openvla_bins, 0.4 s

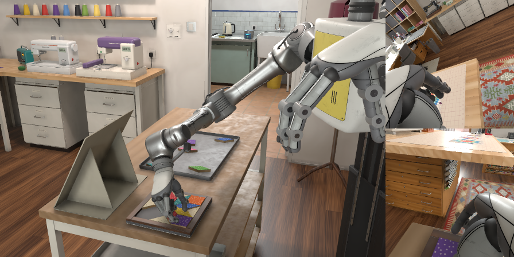R -32 255 1074, 48 87 11, -37 32 -87, 30, tips 15 19 122, 16 83 124, 7 47 79, -11 44 71. L 180 7 472, 1 94 35, 99 -6 13, 104, tips 9 10 133, 25 -112 135, 7 -113 135, -11 -113 131. Base. Camera 651, 0 -94 -35

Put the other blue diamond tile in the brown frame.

143 104 169 129 171 145 74 128 128 128 128 128 128 128 128 129 128 128 129 128 128 128 128 128 128 255 128 128 128 128 128 128 128 128 128 128 128 128 128 128 128
